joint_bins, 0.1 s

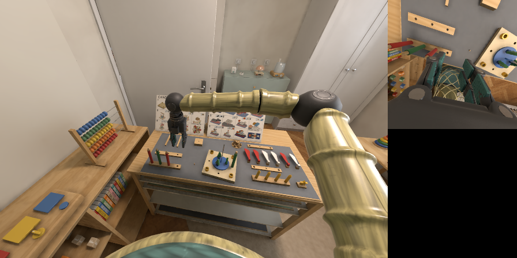R joints 104 5 83 98 103 83 -95, 600 245 218, 0 0 -100, 12 -99 0, 43. Torso joints 588. Base. Camera 133 24 700, 76 22 -61, 28 -96 0

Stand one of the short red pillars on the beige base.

127 121 128 124 127 127 131 97 128 128 128 128
